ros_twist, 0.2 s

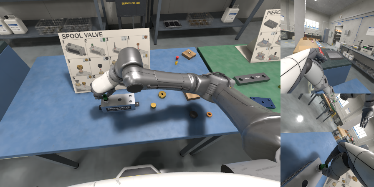R 472 122 101, 30 15 -94, -35 94 4, 6, tips 16 35 134, 17 64 135, 7 49 68, -11 47 60. L 412 514 330, 75 6 -66, -7 -98 -18, 104, tips 9 10 133, 25 -112 135, 6 -113 135, -11 -113 131. Base. Head -6 54. Camera 126 -5 578, 58 -6 -81, -10 -100 0

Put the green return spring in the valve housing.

right_twist: {linear: {x: 0.001, y: 0.001, z: -0.022}, angular: {x: 0.00, y: 0.00, z: 0.00}}
right_gripper: {position: 0.000}
right_thumb: {thumb_x: 0.000, thumb_y: 0.000, thumb_z: 0.000}
right_index: {index_x: 0.000, index_y: 0.000, index_z: 0.000}
right_middle: {middle_x: 0.000, middle_y: 0.000, middle_z: 0.000}
right_ring: {ring_x: 0.000, ring_y: 0.000, ring_z: 0.000}
left_twist: {linear: {x: 0.000, y: 0.000, z: 0.000}, angular: {x: 0.00, y: 0.00, z: 0.00}}
left_gripper: {position: 0.104}
left_thumb: {thumb_x: 0.000, thumb_y: 0.000, thumb_z: 0.000}
left_index: {index_x: 0.000, index_y: 0.000, index_z: 0.000}
left_middle: {middle_x: 0.000, middle_y: 0.000, middle_z: 0.000}
left_ring: {ring_x: 0.000, ring_y: 0.000, ring_z: 0.000}
cmd_vel: {linear: {x: 0.000, y: 0.000}, angular: {z: 0.00}}
head: {pan: 0.00, tilt: 0.00}
